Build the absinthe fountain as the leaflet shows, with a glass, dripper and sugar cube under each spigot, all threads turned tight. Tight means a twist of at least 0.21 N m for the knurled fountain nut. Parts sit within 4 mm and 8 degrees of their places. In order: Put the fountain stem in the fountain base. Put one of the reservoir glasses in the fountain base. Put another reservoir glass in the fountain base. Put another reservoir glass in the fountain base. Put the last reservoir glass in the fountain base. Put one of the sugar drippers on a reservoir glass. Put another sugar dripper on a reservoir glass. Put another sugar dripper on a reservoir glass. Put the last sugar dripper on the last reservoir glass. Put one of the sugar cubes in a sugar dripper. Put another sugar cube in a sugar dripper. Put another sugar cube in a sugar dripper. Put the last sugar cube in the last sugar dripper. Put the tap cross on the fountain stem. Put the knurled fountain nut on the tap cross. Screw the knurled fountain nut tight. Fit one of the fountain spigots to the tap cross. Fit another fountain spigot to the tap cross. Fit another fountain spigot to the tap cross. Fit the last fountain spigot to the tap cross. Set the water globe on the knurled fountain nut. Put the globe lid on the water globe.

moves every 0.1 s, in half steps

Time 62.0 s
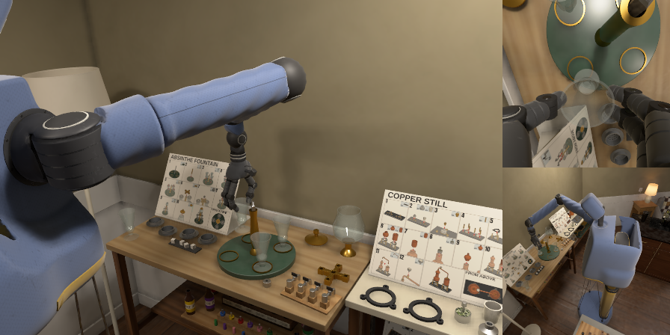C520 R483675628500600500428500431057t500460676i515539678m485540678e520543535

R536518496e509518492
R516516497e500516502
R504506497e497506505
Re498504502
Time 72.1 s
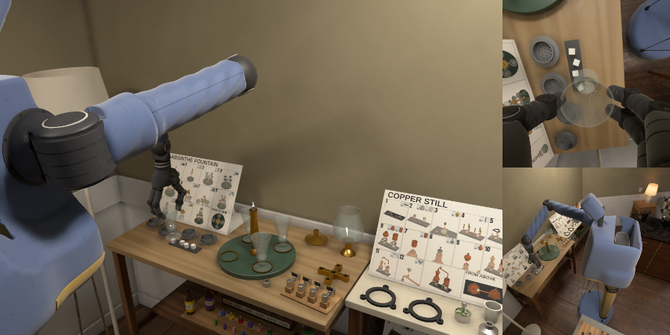C520 R413677624500600501428501431058t500459676i515539678m485540678e488542565

R608488444e590490432
R610488443e586490429
R610488443e585490423
R608490444e580488420
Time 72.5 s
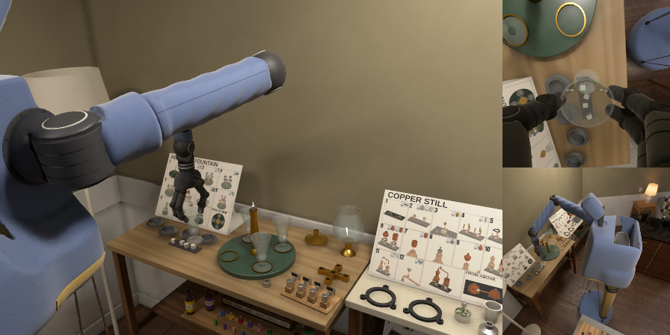C520 R438675612500600501428500431058t500459676i515539678m485540678e507539548

R608490444e577492416
R604492444e570492418
R593496448
R582500456
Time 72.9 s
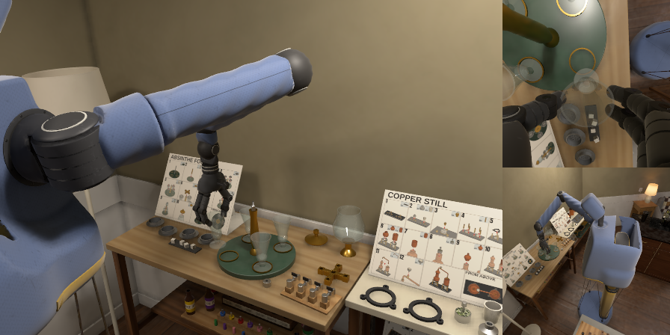C520 R460674600500600501428500431058t500459676i515539678m485540678e522537530

R560508468
R537516480
R516516489
hold
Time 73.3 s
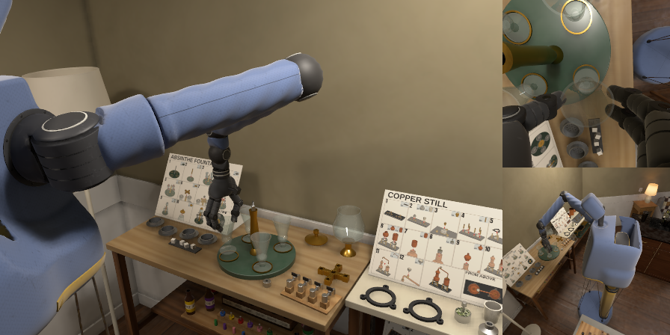C520 R468678596500600500428500431058t500459676i515539678m485540678e528539523

R498498498
hold
hold
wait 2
R496496501
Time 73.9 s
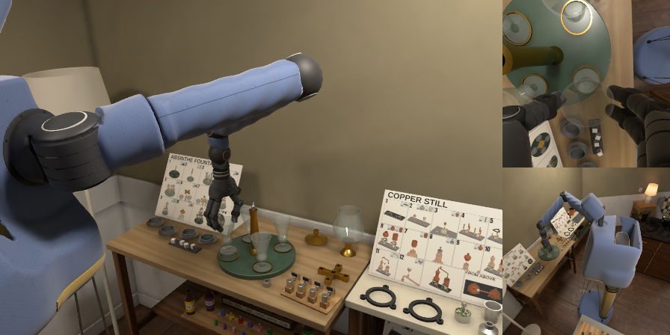C520 R468678596500600500428500431058t500459676i515539678m485540678e528539522

hold
hold
hold
R499512496
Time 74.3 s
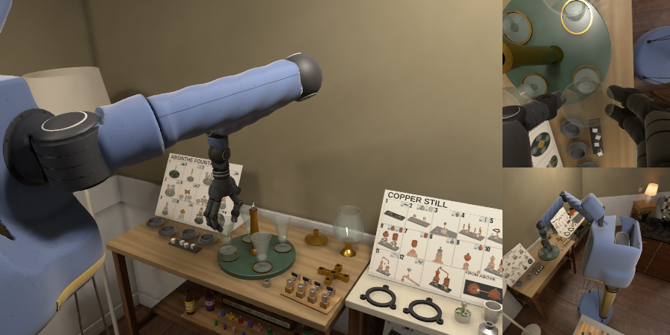C520 R468678597500600500428500431058t500459676i515539678m485540678e528539523

R499530496498500500500e497518509
R499532496e497518509
R498522500
R498510498
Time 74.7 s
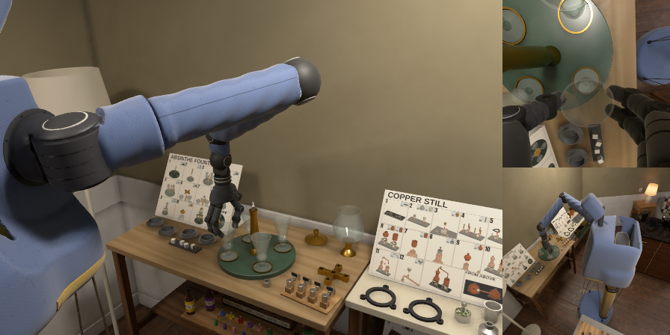C520 R468684596500600499428499431058t500459676i515539678m485540678e527542525

hold
hold
R498498498t500509498i500493499m500492499
Rt500503500i500498500m500497500
Rt500499500i500501500m500501500
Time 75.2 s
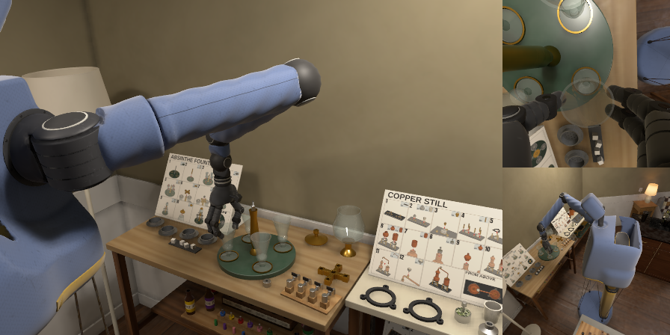C520 R468685596500600499428499431058t500459676i515539678m485540678e527543525

Rt500498500i500502500m500502500
Rt500497500i500503500m500503500
Rt500496500i500504500m500504500
Rt500489500i500512500m500511500
hold
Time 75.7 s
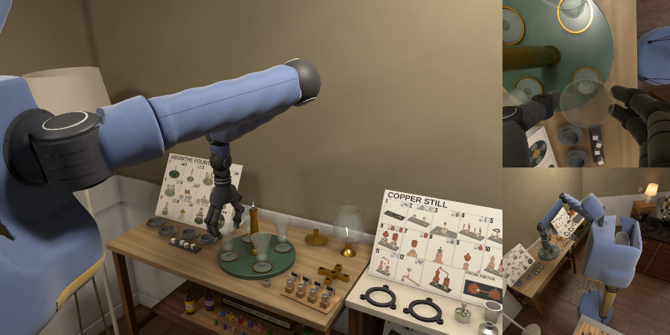C520 R468685596500600499428499431069t500453676i515544678m485545678e527543525

Rt500493500m500507500
hold
R498492498
R498474498
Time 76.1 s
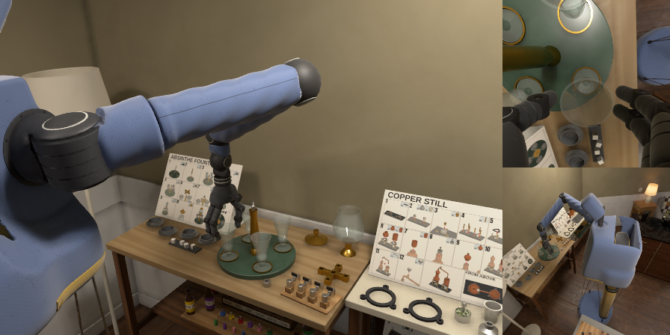C520 R468684596500600499428499431083t500447676i515552678m485552678e527543524

R496454501500498500500
R486446514500488500500
R475450532500474500500
R458470564500460500500e455476558
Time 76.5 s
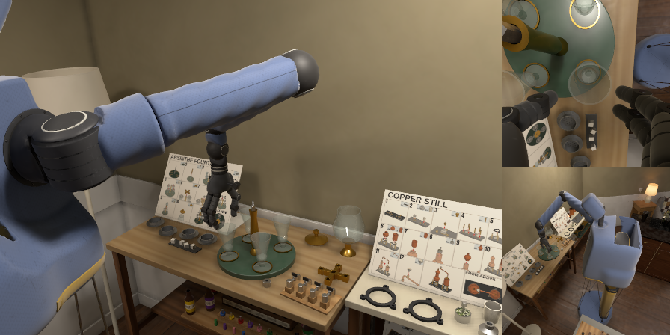C520 R465674601500600500438500422083t500447676i515552678m485552678e526537525

R445490586500452500500e436484581
R437504598500450500500
R435512598502446500500
R441530587502442500500
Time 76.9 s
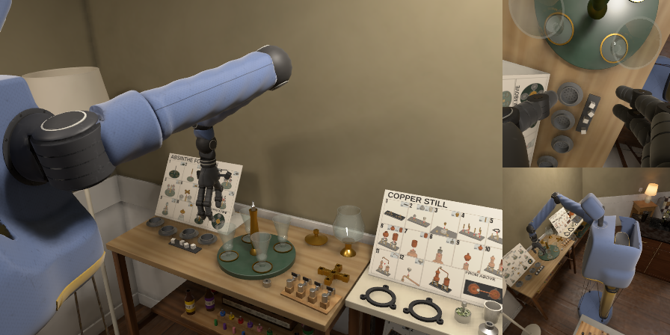C520 R452676622500600499472499404083t500446676i515552678m485552678e511535544

R446548580502438500500e422528580
R459568561502440500500e432534566
R470584541502444500500e446548551
R482584523504452499500e471568531
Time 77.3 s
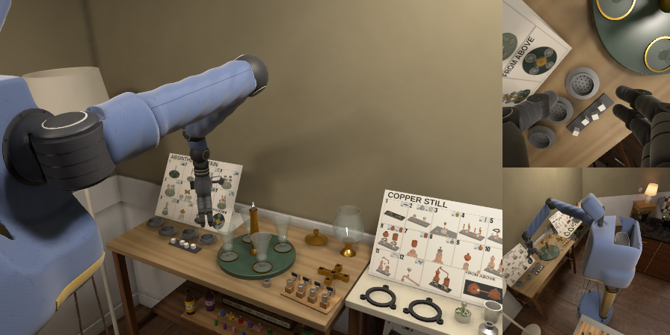C520 R444692635500600499516499401083t500446676i515552678m485552678e495542559

R491572510504464499500e492572513
R498556500502478500500
R500540498502488500500
R497520496
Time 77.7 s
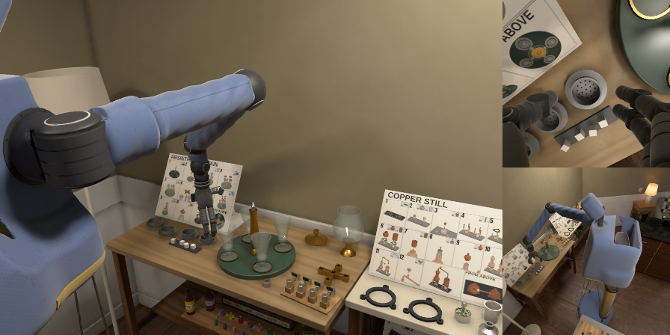C520 R444704636500600499531499405083t500446676i515552678m485552678e493552562

R498504498
hold
hold
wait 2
R500498498
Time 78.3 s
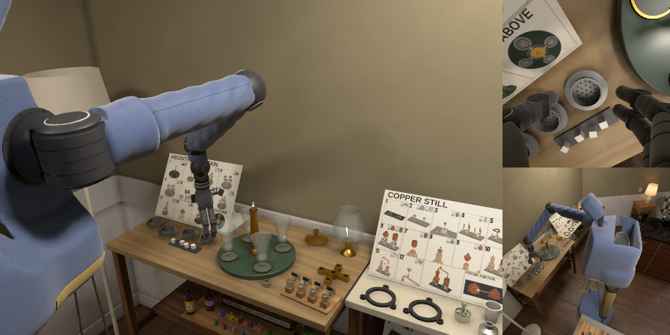C520 R444704636500600500530500405083t500446676i515552678m485552678e493553562

hold
hold
hold
R493518497t500505500i500495500m500495500
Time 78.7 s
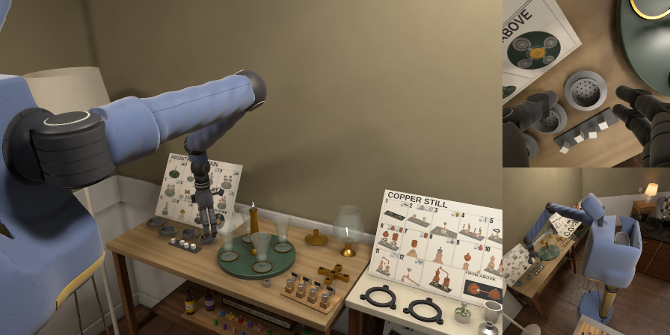C520 R444704636500600500530500405083t500446676i515552678m485552678e494553561

R491538497
R493540497t500505500i500495500m500495500
R496528501t500504500i500495500m500495500
R496514499t500503500i500497500m500497500
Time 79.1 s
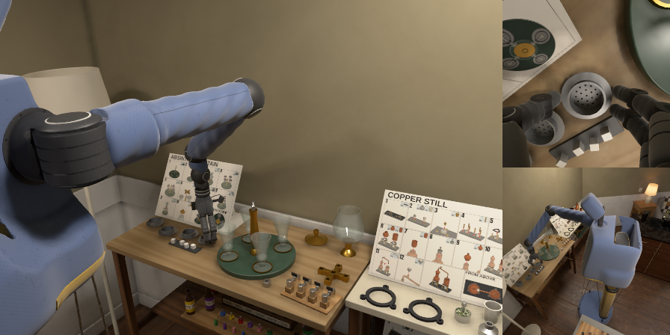C520 R443712635500600500530500405072t500452676i515547678m485546678e492559563

Ri500497500
Rt500504500i500497500m500497500
Rt500501500i500500501m500499500
Rt500504500i500496500m500496500
Rt500505500i500495500m500495500
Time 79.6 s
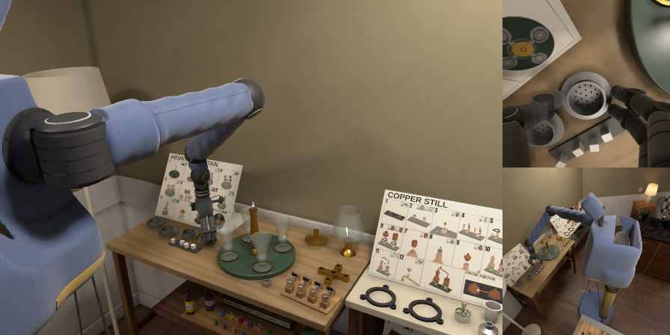C520 R443712635500600500530500405067t500455676i515545678m485544678e492559563

Rm500495500
Rt500505500i500495500m500495500
Rt500505500i500495500m500495500
Rt500505500i500495500m500495500
Rt500501500i500499500m500499500
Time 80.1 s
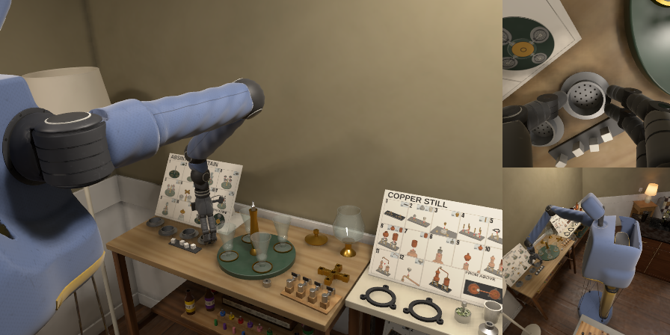C520 R443712635500600500530500405055t500461677i515539678m485539678e492559563

Rt500504499i500497499m500496499
Rt500508498i500494498m500493498
Rt500510497i500492498m500492498
Rt500510498
Ri500491499m500491499
R500494498m500491498
R502472500
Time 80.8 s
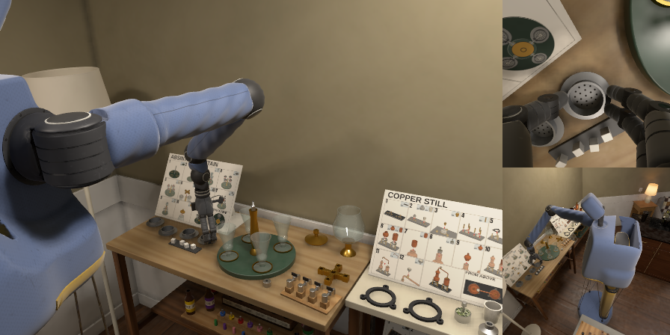C520 R443712635500600500530500405054t500462676i515539678m485539678e492559563

R509446503
R523420504
R541404503e525436478
R557398503
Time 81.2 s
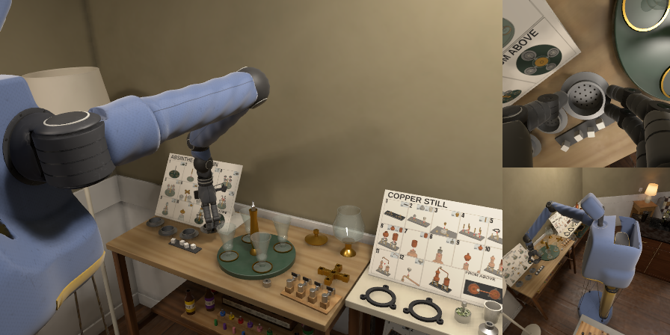C520 R449697636500600500530500405054t500462676i515539678m485539678e497548559

R563400500
R572404496
R575410490e552474449
R581414485
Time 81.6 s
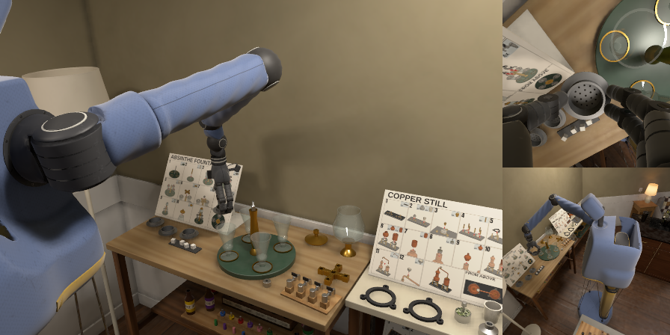C520 R464677635500600501530501405054t500462676i515539678m485539678e507537548

R590424479
R595436472
R597452464
R600474453
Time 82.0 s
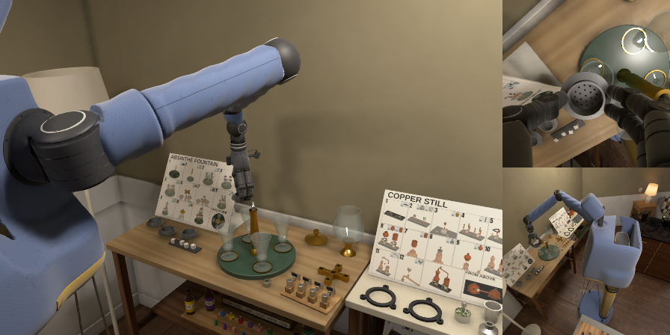C520 R485664630500600500531500405054t500462676i515539678m485539678e517530535

R598496445e559528429
R593514438
R583524436
R568524442500500500500
